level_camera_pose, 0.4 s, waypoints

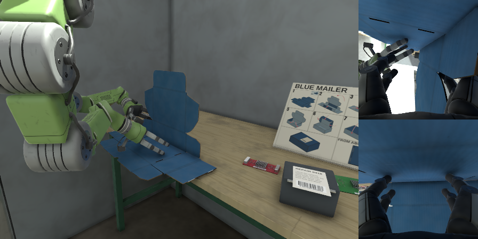R -93 336 804, 64 61 48, -60 0 80, 112, tips 19 -64 146, 18 65 146, -18 62 147, -18 -62 147. L -151 287 932, 64 37 -67, 68 13 72, 104, tips 19 65 145, 18 -55 147, -18 -55 147, -18 56 147. Base. Camera 1165, 0 28 96, 100 -1 0
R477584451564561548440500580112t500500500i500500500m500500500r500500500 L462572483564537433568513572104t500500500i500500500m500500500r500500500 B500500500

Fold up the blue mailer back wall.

R477588451564561546441502581097t503509501i500494502 L469568486563538432548550572110t500498502i500493500m500493500r500510499
